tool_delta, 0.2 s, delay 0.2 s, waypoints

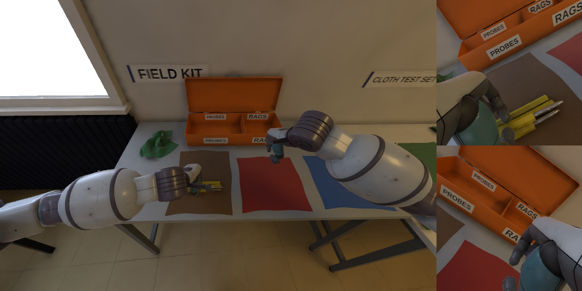R 216 484 428, 0 100 0, -1 0 100, 10, tips 24 36 133, 26 79 135, 9 54 92. L -83 603 348, 12 99 -1, 1 -1 -100, 0, tips 24 -42 133, 27 -71 135, 9 -55 81. Base. Head 0 45. Camera 1447, 0 71 71, 100 0 0

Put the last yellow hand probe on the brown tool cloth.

R500500500500501500500t500499500i500500500m500500500 L500500500500499500499t501498499i500502499m500500500 B500499500
